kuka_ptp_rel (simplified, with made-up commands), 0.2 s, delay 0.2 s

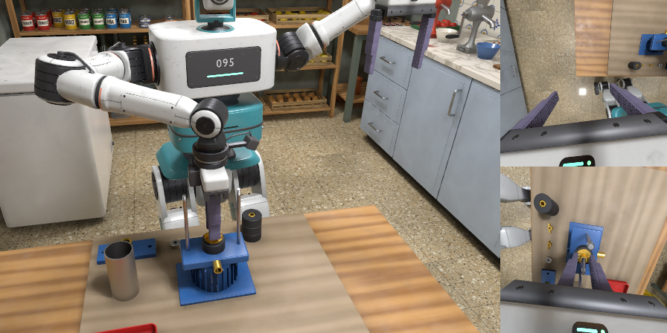R joints 105 32 -107 94 -78 80 -22, 482 -141 164, 0 0 -100, 99 -14 0, 28. L joints 155 54 -123 90 -54 113 -147, 380 347 448, 0 0 -100, 0 -100 0, 128. Torso joints 340. Base. Camera 1165 -334 732, -80 32 -50, 36 93 2

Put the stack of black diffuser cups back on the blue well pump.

R: PTP_REL {A1 1.71, A2 0.07, A3 1.22, A4 -0.38, A5 1.58, A6 2.15, A7 -0.38}
